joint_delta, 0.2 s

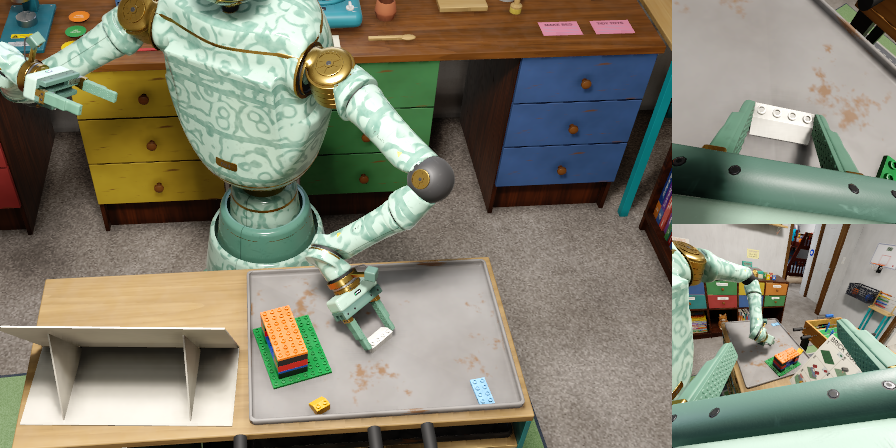R joints 56 42 -18 117 -78 80 -79, 415 -114 475, -7 99 -11, 91 11 39, 110. L joints 77 68 -124 116 55 -107 5, 340 491 29, 20 71 -67, 96 -28 -1, 63. Torso joints 282. Base. Camera 1378 903 1490, -63 -31 -71, -47 88 2

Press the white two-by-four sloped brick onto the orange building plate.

R500500500500500500500500 L502505500506498497499490 B500500500
